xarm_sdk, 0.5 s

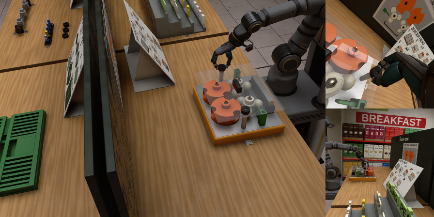R 366 36 140, -2 1 -100, 96 -29 -2, 23, tips 11 21 104, 18 59 106, 3 56 105. Base. Camera 756 1114 949, -9 -74 -67, -98 19 -8
arm.set_servo_cartesian([366.1, 35.9, 139.8, -178.8, -0.4, 73.4])
arm.set_gripper_position(246)
arm.move_thumb(10.8, 21.5, 104.1)
arm.move_index(17.7, 58.9, 105.6)
arm.move_middle(3.0, 55.9, 105.5)
base.move(0.0, 0.0, 0.0)

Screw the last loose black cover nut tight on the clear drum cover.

arm.set_servo_cartesian([368.5, 39.5, 140.6, -179.6, -0.1, -3.0])
arm.set_gripper_position(90)
arm.move_thumb(16.6, 33.6, 101.0)
arm.move_index(17.1, 50.3, 103.6)
arm.move_middle(3.9, 50.9, 104.2)
base.move(0.0, -0.1, 0.0)
